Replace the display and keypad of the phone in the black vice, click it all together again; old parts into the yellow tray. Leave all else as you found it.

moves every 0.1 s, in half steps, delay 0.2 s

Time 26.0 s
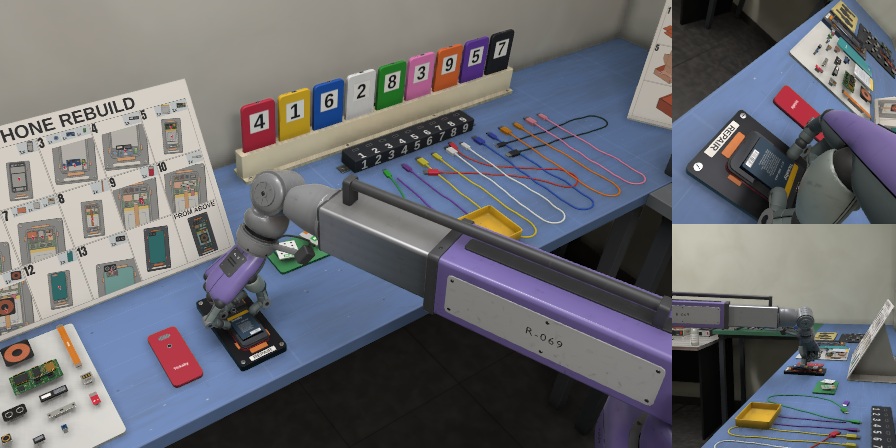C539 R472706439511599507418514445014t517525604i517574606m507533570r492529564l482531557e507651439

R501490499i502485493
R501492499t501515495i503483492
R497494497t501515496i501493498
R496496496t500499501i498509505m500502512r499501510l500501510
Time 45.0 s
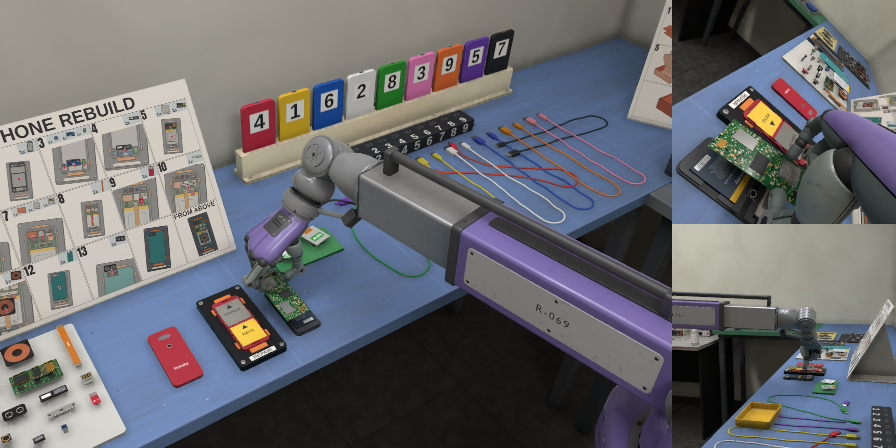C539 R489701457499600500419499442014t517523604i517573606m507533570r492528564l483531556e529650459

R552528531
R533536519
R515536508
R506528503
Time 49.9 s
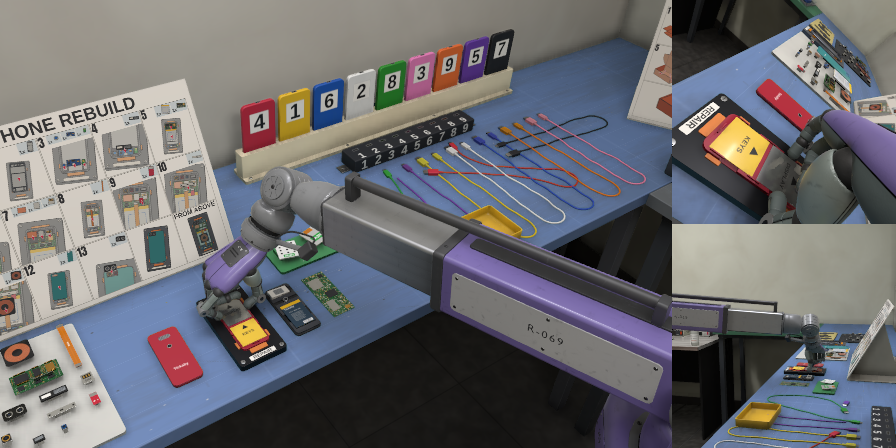C539 R468709445499600500417499445020t517521605i517575605m507537587r491531579l482532571e509657448

Rt501504499i501495500
Rt501505499
Rt500502500i500499500l501500500
Rt500504499i500497499m500499497r500499497l501499498
Rm500498496r500499496l501499496
Rt500505499i500496499m500498496r500499496
Rm500498496r500499496l501499497
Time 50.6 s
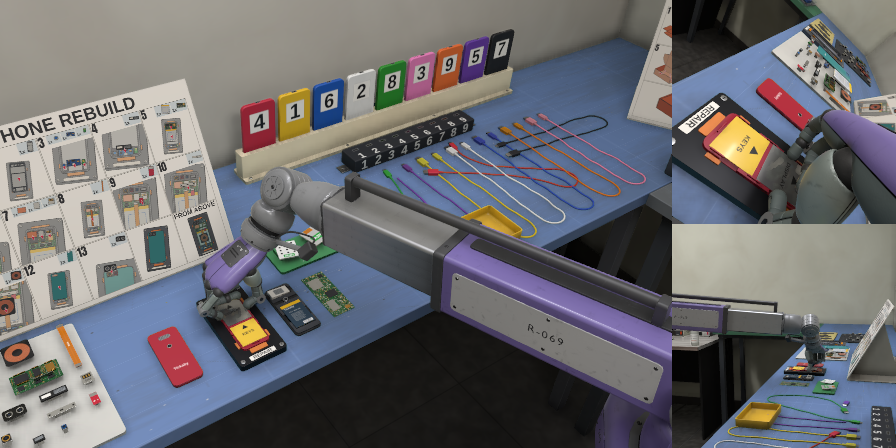C539 R468709445499600500417499445017t517522604i517573605m507536585r491531577l482532569e509657448

Rm500499496r500499496l501500497
Rm500499496r500499496
hold
hold
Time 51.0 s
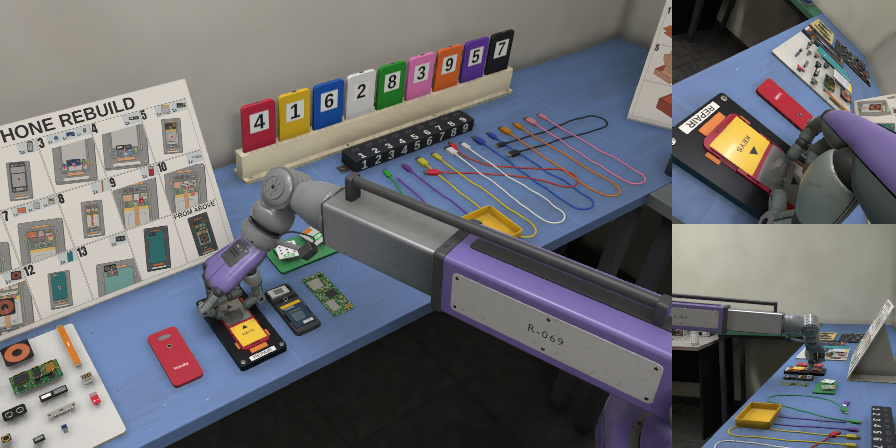C539 R468709445498600500417499445015t517523604i517572604m507534579r492529572l482531564e509657448

R503500500m500500499r500500497l501500499
R503498500499500501500
Rt501505498i501496499m500500499
R503496500
R501496499499500501500t501506498i501494498m500499497r500500497l501500499
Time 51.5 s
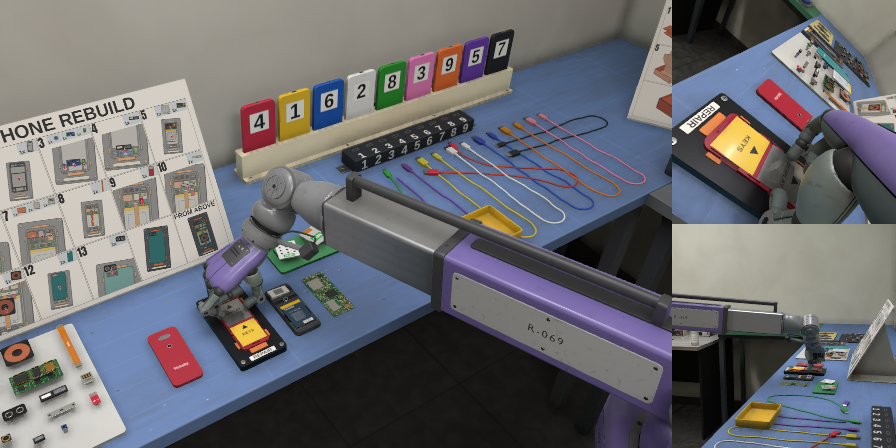C539 R468709445498600499417498445014t517524604i517572605m507534578r492529570l483531562e509657448

R501496499t501507498i501493498m500499496r500500496l501500498
R501494499m500499496r500499496l501500497
R501494499500500503500m500500496r500500496l501500497
Rt501506498i501494498m500500497r500500496
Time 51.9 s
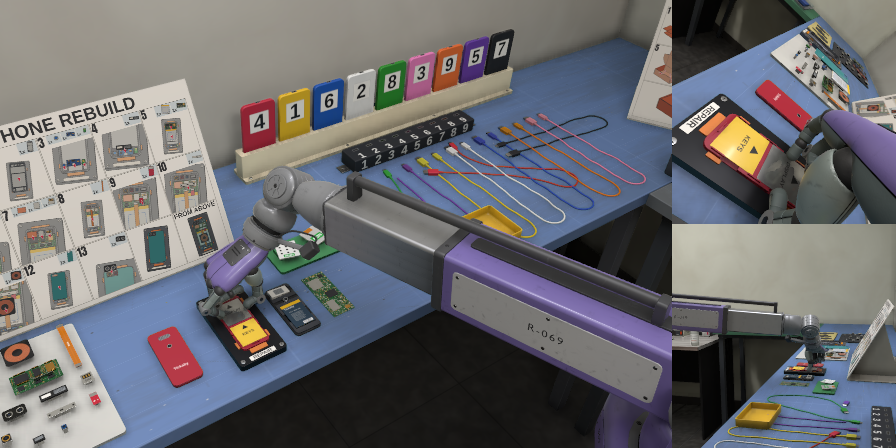C539 R468709445497600498417497445014t517524605i517572605m507533574r492529567l483531560e510657448

R503492500t501505498i501496498
Rt500503498i500497498m501500500l501500501
Rt500502499m500500503r499501501l501500503
R501490499i500498499m500501505r499501503l500500504
Rt500501499m499501506r499501504l500500505
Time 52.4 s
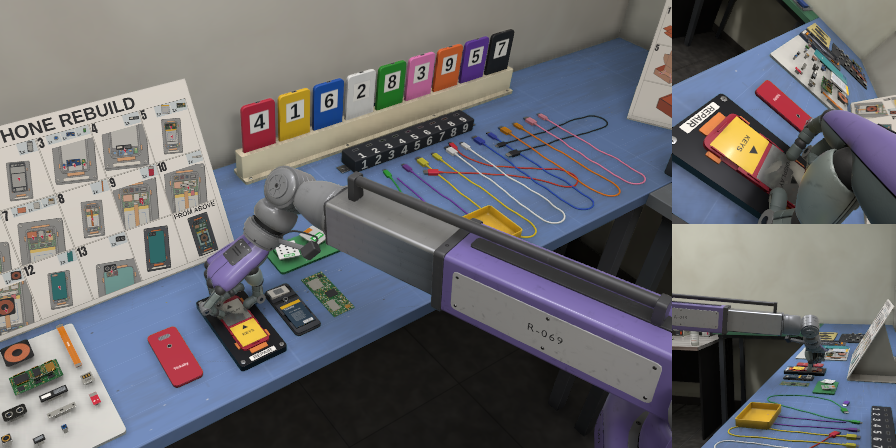C539 R468708445496600498417496445014t517524605i517572606m507533572r492529565l483531558e510657448

Ri500499499m500501505r500500504l500500505
R501498501t500502499i500498499m500501504
Ri500497499m500500502
R503496500t501504499i501495498m500500499r500500498l501500500
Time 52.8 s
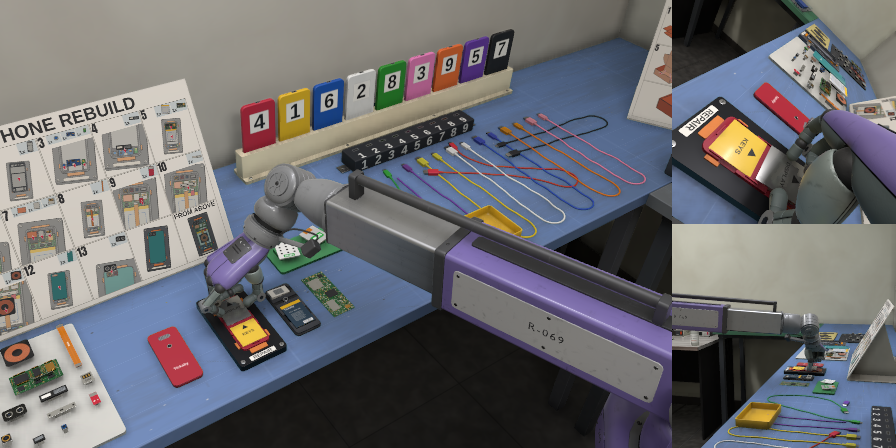C539 R468707445496600498417496445014t517524604i517572605m507534579r492530571l482531564e510656448

R501494499t501505499i501494498m500499496r500499496l501500497
R501492499m500499496
R500490500t500505499i501495498m500499496r500499496l501500497
R500490500m500499496r500500496l501500498
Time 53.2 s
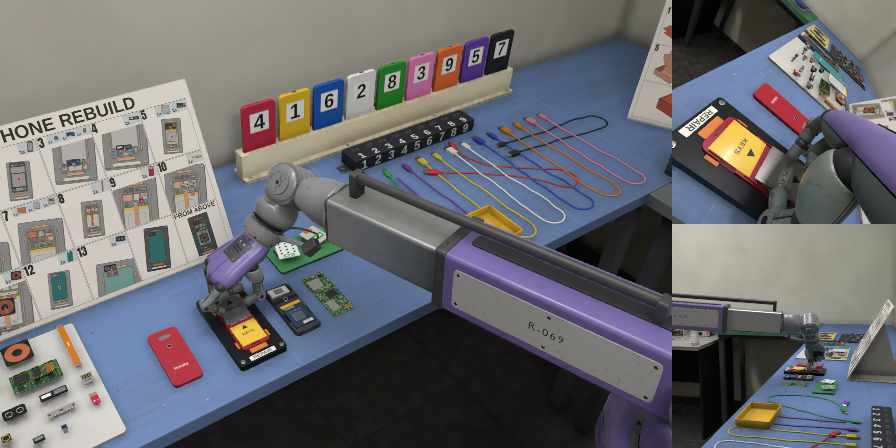C539 R468706445496600498417496445014t517524604i517572605m507533576r492529569l483531561e510655448

Rt500504499i501496499m500500497
R503496500
Rm500501500
Rt499503499m500500502r499501500l501500502
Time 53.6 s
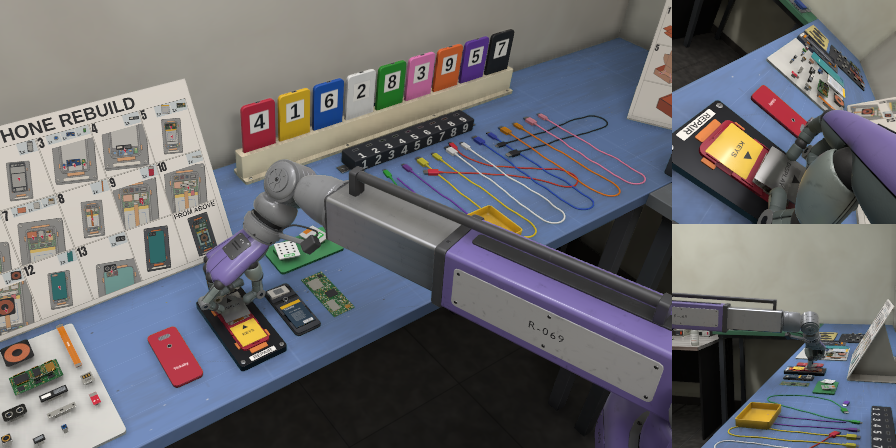C539 R468705445496600498417496445013t517524604i517572605m507533572r493529566l483531559e510654448

R501496499i500497499m500500503
R503490500t499502499m500500503r499501502l500501503
R508482500m500501503l500501503
R530478503500498500500m500501503r500500502l501501503
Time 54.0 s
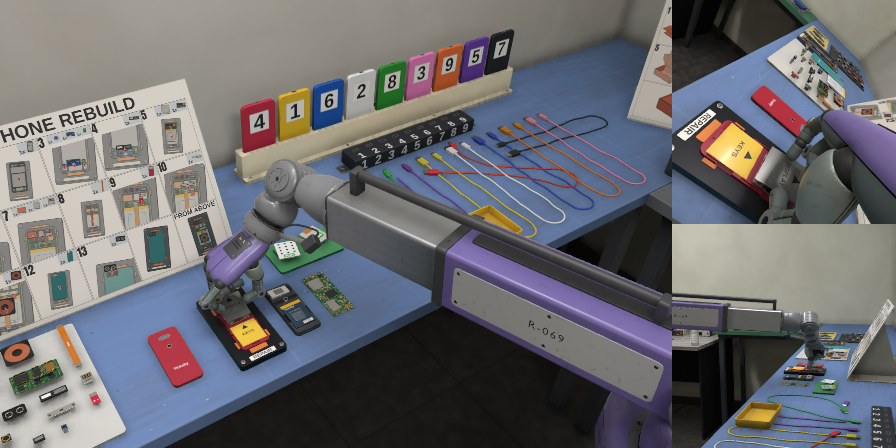C539 R468705445496600498417496445014t517524604i517572605m507533575r492530568l483531560e510654448

R552478504500496500500r500500501
R573486506501496499500t500503500l501500502
R587494507500496497500r500500499
R586504505500494497500m500500499r500500498l501500500
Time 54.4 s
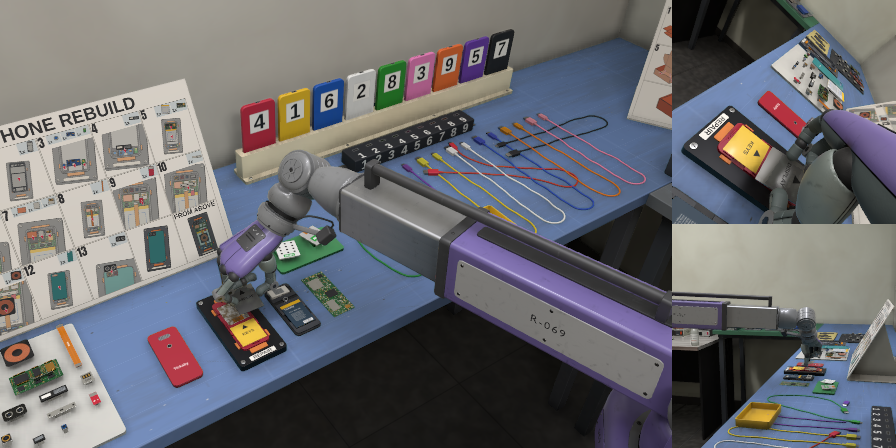C539 R478701446496600498418496443014t516524604i517572605m507534578r492530570l483531563e519650449

R576514506502494496500
R551524505
R528530501
R513530502
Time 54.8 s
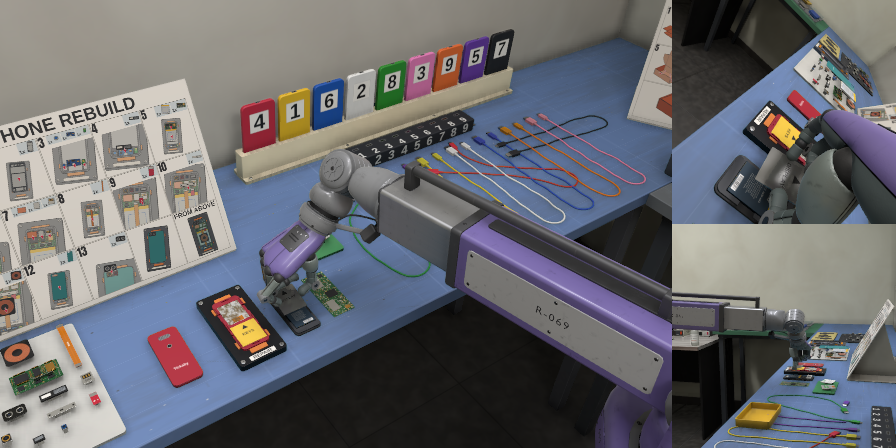C539 R493704447498600499420498440014t516524605i517572605m507534577r492530570l483531562e531652449

R504524502
R500518500
R500514500t500502499
Rt500501500i500499500r500500499
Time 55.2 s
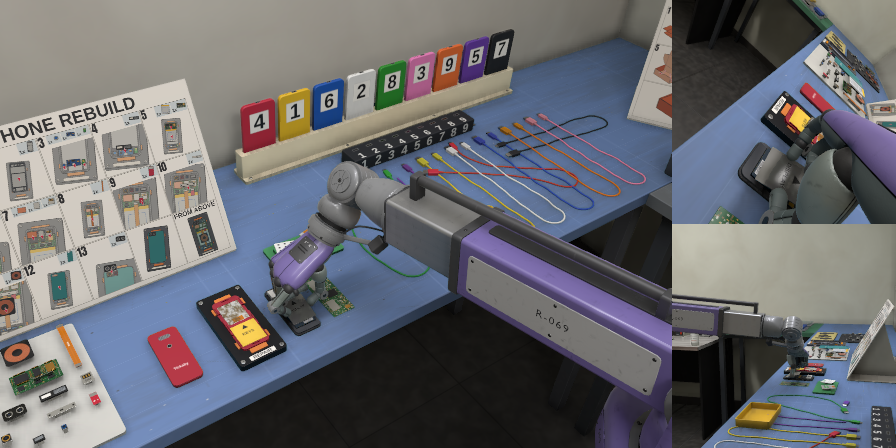C539 R494709447498600499420498440014t516524605i517572605m507534577r492530570l483531562e532657449

R500500500t500499500i500501500r500500501l500500501
R501496499r499500500l499500500
R501496499t500499500i500502500r500500499l501500500
Rt500498500r500500499l501500500
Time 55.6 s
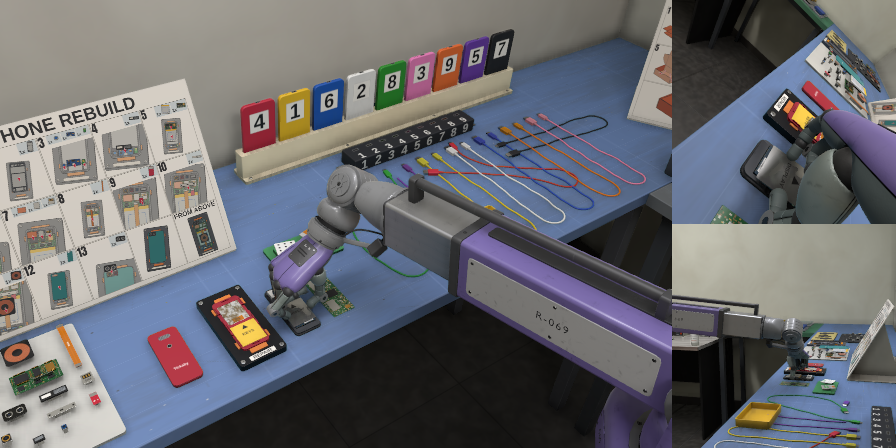C539 R494710447499600499420498440015t517523605i517572605m507534577r492530570l482531562e532657449

R500498500t499497501i499504500l501500500
Ri499505500
hold
Rt500499501i500503500
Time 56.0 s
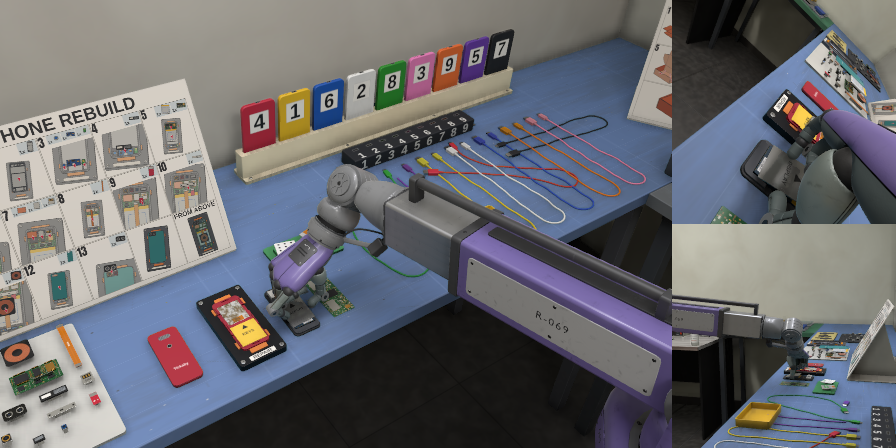C539 R494710447499600499420498440019t516521606i517576605m507534577r492530570l483531562e532657449

hold
hold
hold
hold
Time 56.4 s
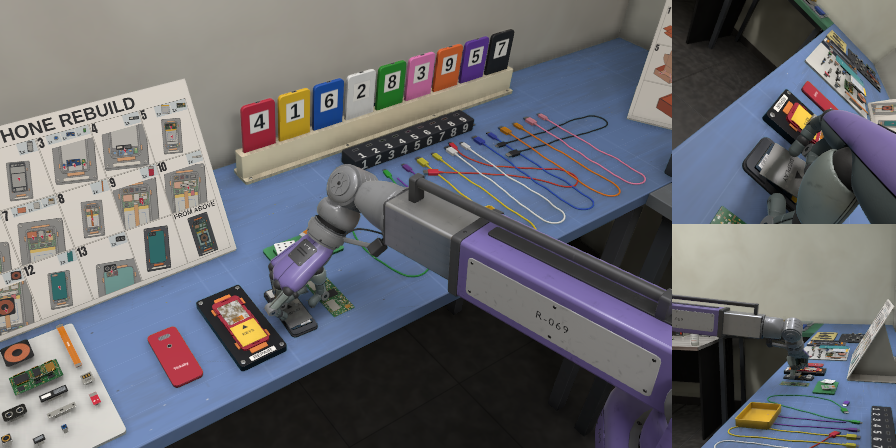C539 R494710447499600499420498440021t516520606i517578605m507534577r492530570l483531562e532657449

R503498500t500497501i499503502m500501505r500501503l500500503
R506496503m500502507r499501503l500500505
R507492505t500494502i498506506m499502507r499501503l500500505
R506492503t500497500i499503503m499501505r499501503l500500504
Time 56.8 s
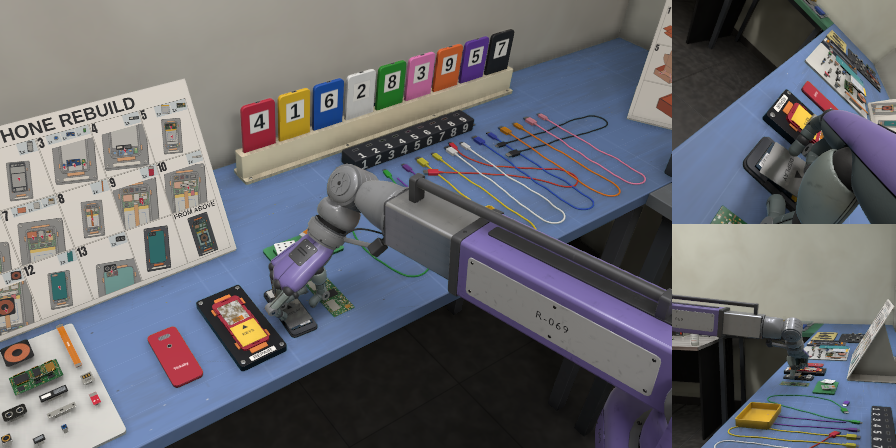C539 R495709447499600499420498440025t516518607i516580606m507535581r492531572l483531564e532657449

R504492502t499495504i498506507m500501503r500501503l500501502
R504494502i499505506l500501502
Ri499503505r500500502l500501502
Rt500499501i501498500m500500501l500501502
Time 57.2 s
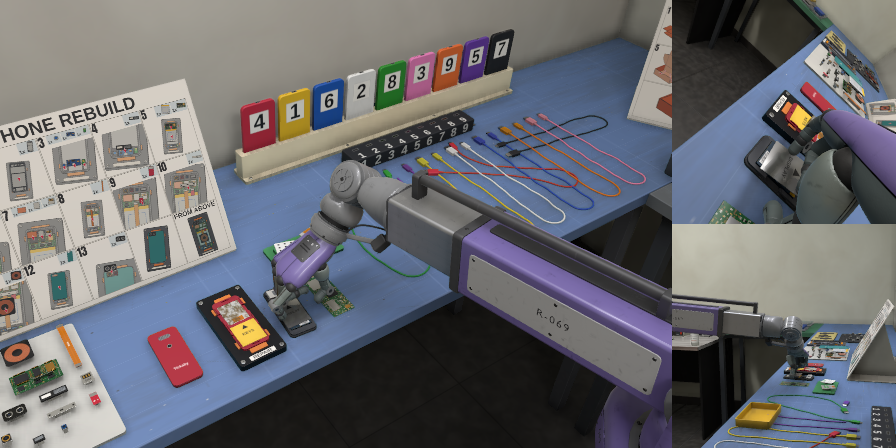C539 R496708448498600499420498440035t515512611i514587614m506536586r492532576l482531568e533656450

Ri501496497l500501502
hold
hold
R499496499
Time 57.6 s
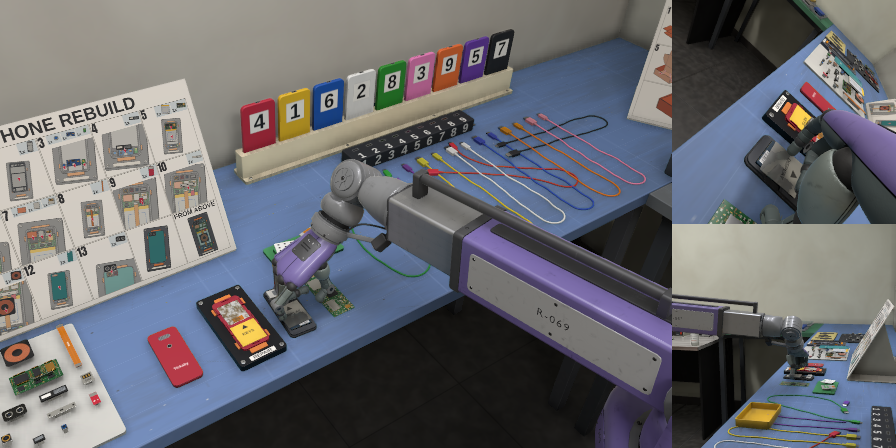C539 R496708448499600499420498440034t515511612i515584612m506536587r491532578l482532570e533656450

R496494496
R493488495
R492484497t500502497i500498497
R492482497t500502500i500498500
R492482497t500505500i501494500m500499497r500499497l501500499
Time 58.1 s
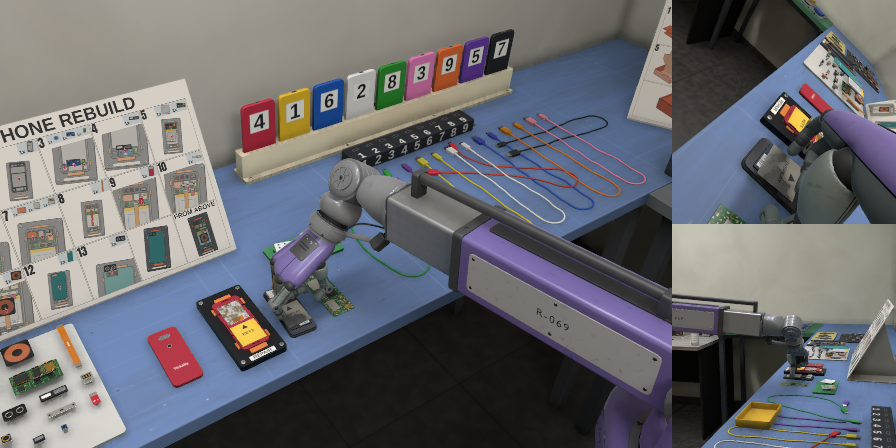C539 R494706447499600499420498440034t515511612i515584612m506536587r491532578l482532570e532654449

R493486498t500501498i500499499m499500500r500499500l500500501
R497494500t500502499i500498499m500500499r500500499l501500500
Rt500503499i500497499m500499496r500499496l501499497
Rt500499498i500501498m500501501r500500501l500500501
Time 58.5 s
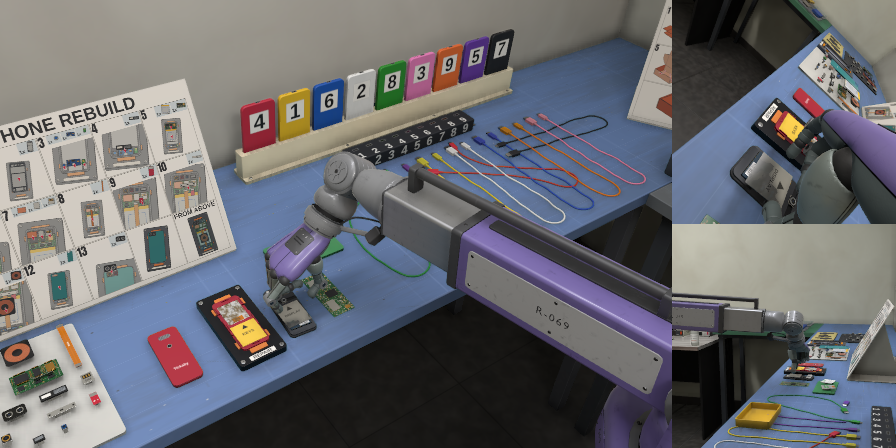C539 R493703447499600499420498440028t515515610i515580611m506536586r492531577l482532570e531652449

Rt500500499i500501500m500500501r500500501
R494496500t500498498i500503498m500501503l500501503
R485494498t501503498i501498496
R466494496499502501500t501504498i501497496
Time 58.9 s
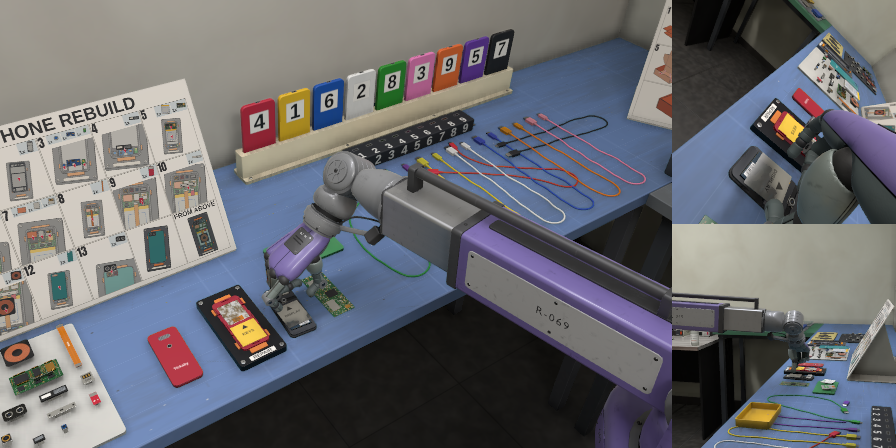C539 R493704447499600499420498440028t515515608i515580610m506536586r492531578l482532570e530652449

R454496494t501505498i501496497
R465498497500502503500t501504498i500496499
Rt501504498i501495500
Rt500502500i500497500l501500500
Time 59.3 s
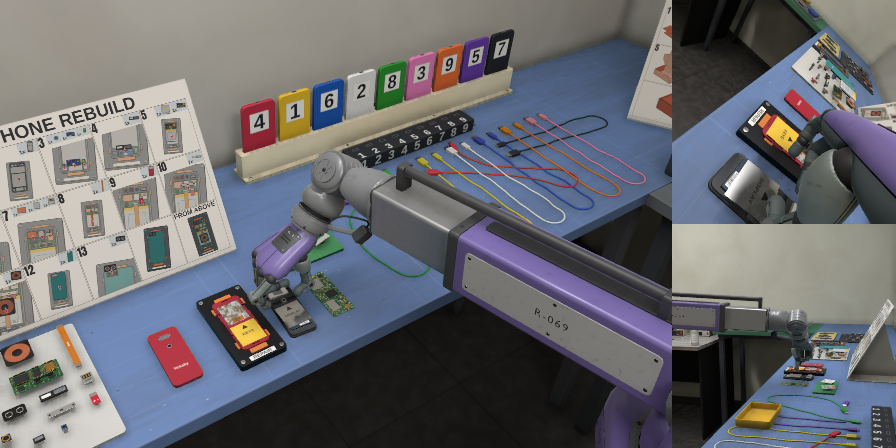C539 R485703446498600499419497441021t516520605i516576605m506536587r492531578l482532570e524652449

R496498498t500501500i500499500
R466498496499502501500i500499500
R434498493499504501500
R425506492499504501500t500500499
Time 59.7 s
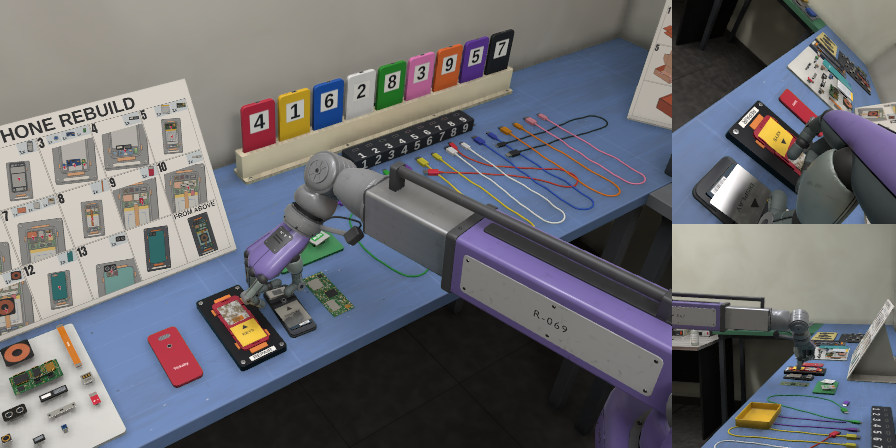C539 R483703446497600499419497442018t517522605i517574605m506536587r492531578l482532570e522652449

R437512493499504501500
R462520497
R482524498500502503500
R496520498
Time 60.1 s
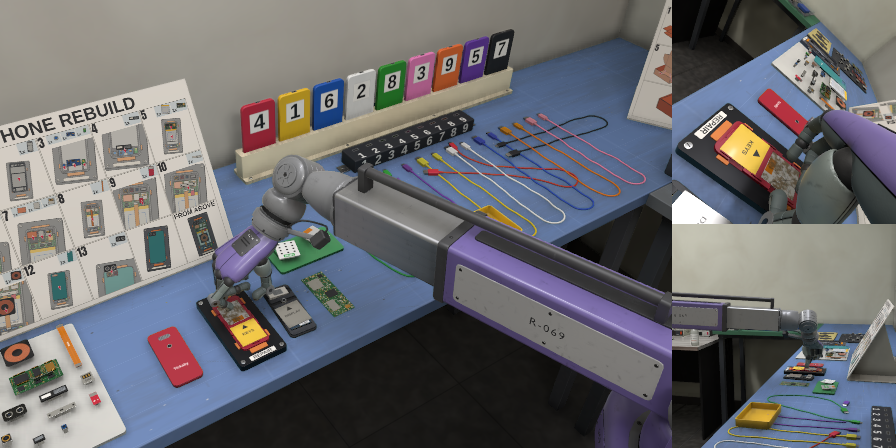C539 R469705445497600497417496444017t517523604i517573605m506536587r492531578l482532570e510654449

R500514500
R501508501
hold
hold
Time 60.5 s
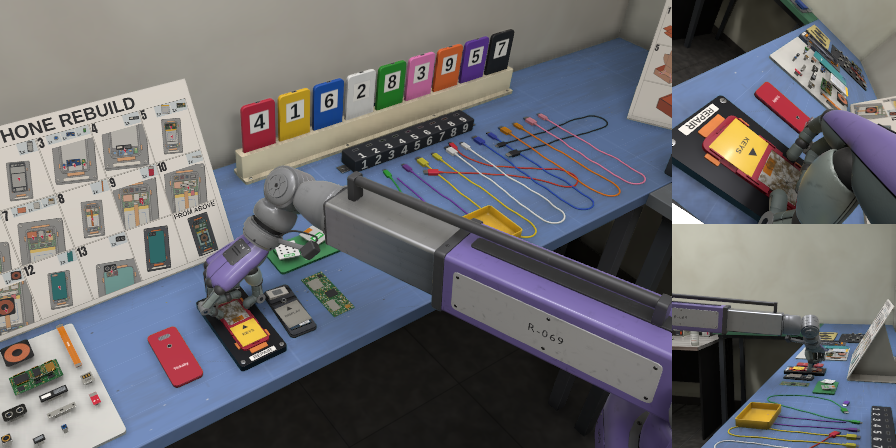C539 R468709445496600497417495444017t517523604i517573605m506536587r492531578l482532570e510658449

Rt501503500i501496500
Rt501505500i501495500
Ri500495500
Rt500500501i499499500
R501500499t500502499i500498499m500500499r500500499
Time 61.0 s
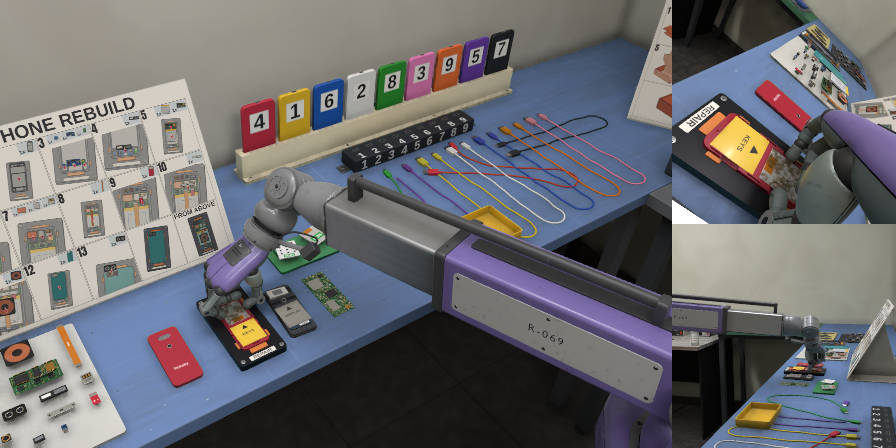C539 R468709445496600497417495444014t517524604i518570605m506536587r492531578l482532570e510657449

Rt501504499i501495498m500498496r500499496l501499497
Rt501505498l502499496
Rt501506498i501493498m500498496r500499496
Rm500498496r500499496l502500496
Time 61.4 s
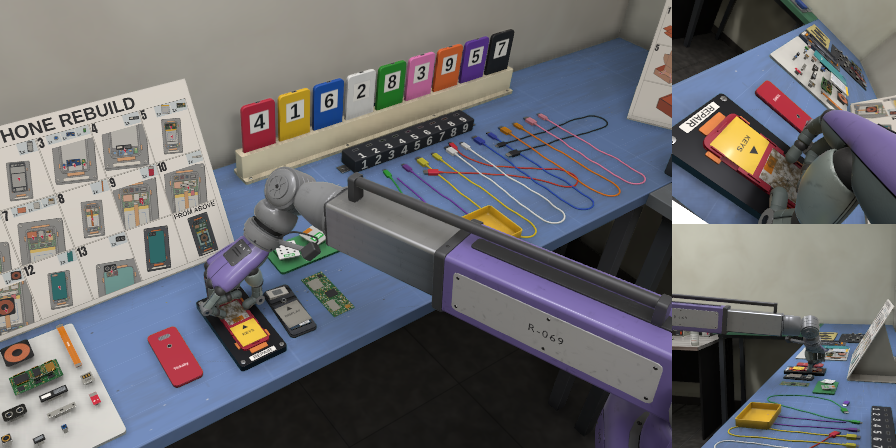C539 R468709445496600497417495444012t517525604i517569605m506535584r492530575l483531567e510657449

Rm500498496r500499496l501499496
Rm500499496r500499496l501499496
R501498499m500499496r500499496l501499496
R501496499m501499496r500499496
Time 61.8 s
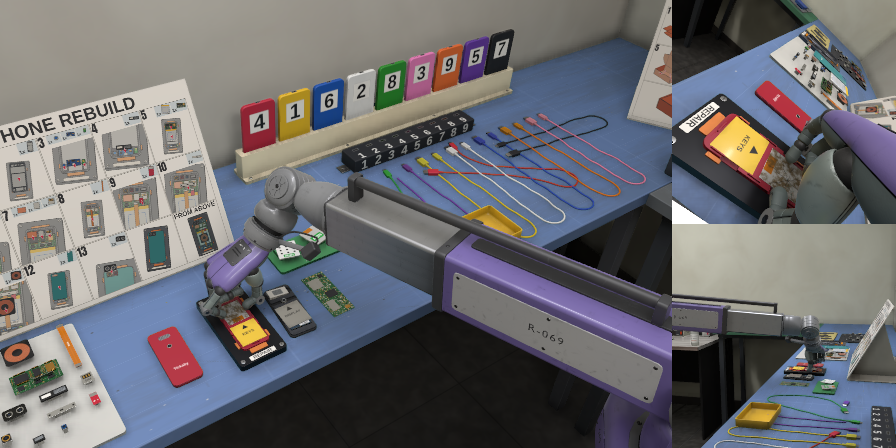C539 R468709445496600497417495444011t517525604i517569605m506533579r492529572l484530562e510657449

R501492499t500506498m501499496r500499496
R501486499i501493497m500499496r500499496l500501499
R501484499
R501482499m500500497r500500497l500501499
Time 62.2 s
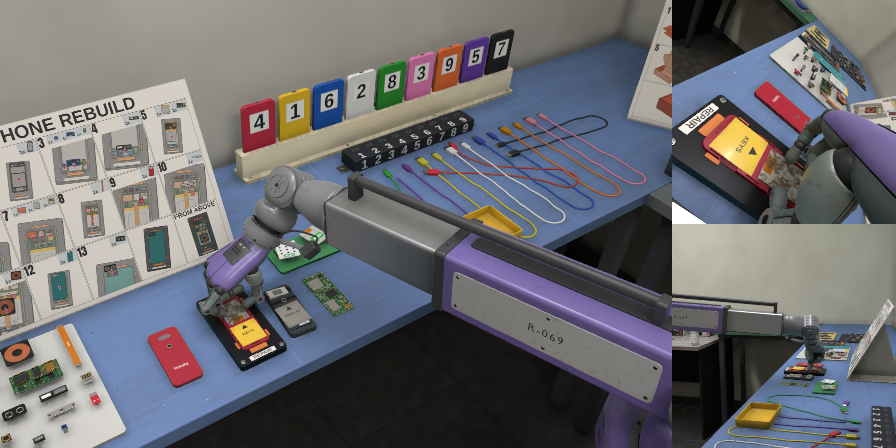C539 R468707445496600497417495444011t517525605i517569606m507532574r492528568l484530559e510656449

R500486500
R501492501
R501496501m500501498r500500497l500501499
hold
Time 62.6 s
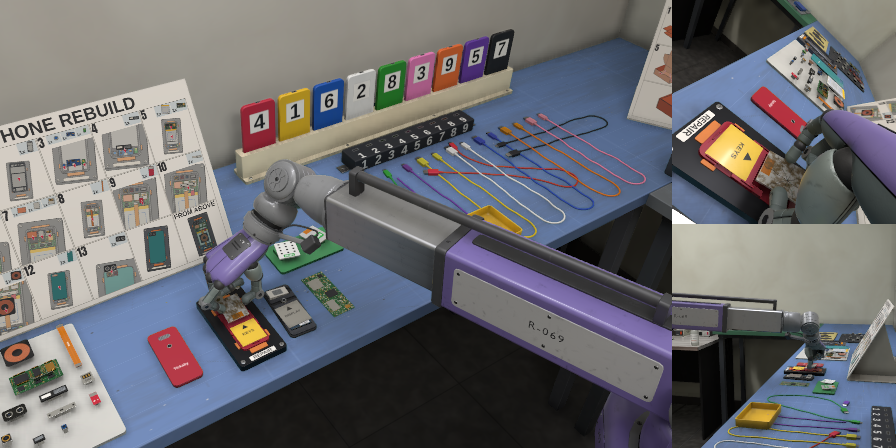C539 R468705445496600497417495444011t517525605i517569606m507532571r492528566l483531558e510654449

hold
R506490500
R513482505
R530476516
R548474526
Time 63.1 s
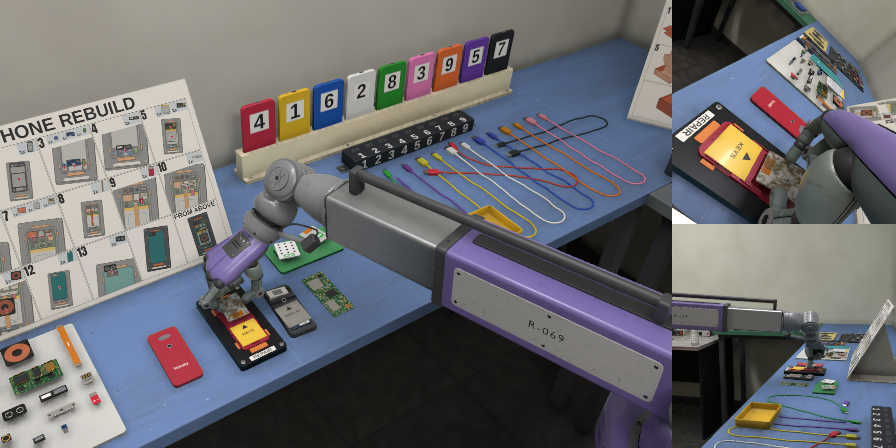C539 R468704445496600497417495444011t517525605i517569606m507532569r492528564l483531556e511653449

R562478535
R573484542
R584488548501500499500
R594490552
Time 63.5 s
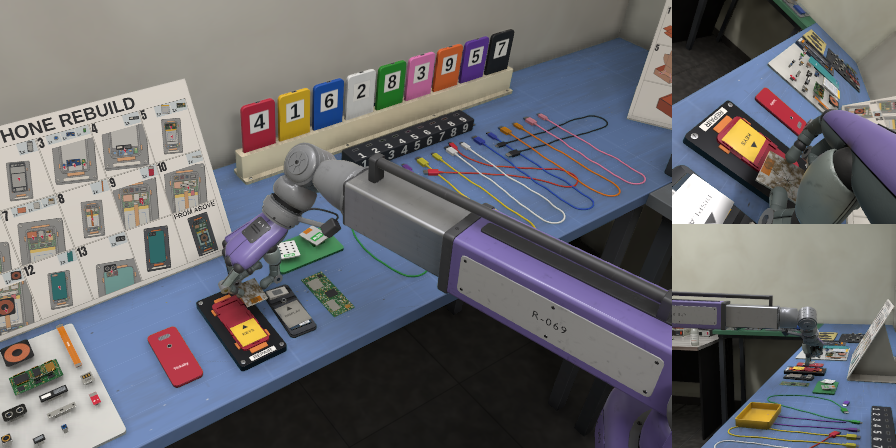C539 R479699451495600497417495444011t517525605i517569606m507532569r492528564l483531556e522649454

R598494554500500497500
R598496554
R598498554502498496500
R599500556
